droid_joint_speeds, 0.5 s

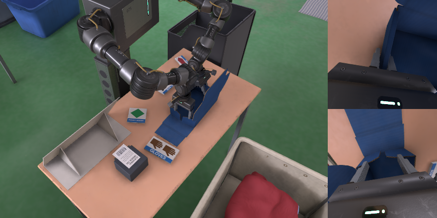R joints 83 18 -108 94 -70 -7 78, 497 -137 85, 0 0 -100, -100 4 0, 81. L joints 80 12 -123 101 -54 -41 -7, 505 110 23, 42 -2 -91, -4 -100 0, 14. Torso joints 816. Base. Camera 935 -927 1252, -36 51 -78, 82 57 -1

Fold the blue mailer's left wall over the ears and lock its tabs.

[0.00, 0.01, 0.00, 0.01, 0.00, -0.01, 0.01, 0.32, 0.04, 0.00, 0.04, 0.07, -0.10, 0.00, 0.10, 0.87, 0.002, 0.000, 0.000, 0.000]
